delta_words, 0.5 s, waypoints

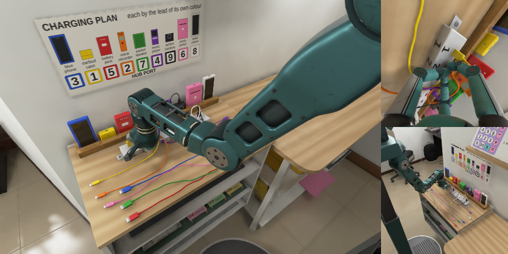R -182 548 528, -37 78 50, -42 -62 66, 6, tips 0 5 142, 12 7 152, -13 8 152. Base. Camera 592, 1 67 74, 100 -1 0

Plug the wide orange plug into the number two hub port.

R right 1 down 7 away 2 tipnear 1 open 16t500506496i466481473m533481474 B500500500
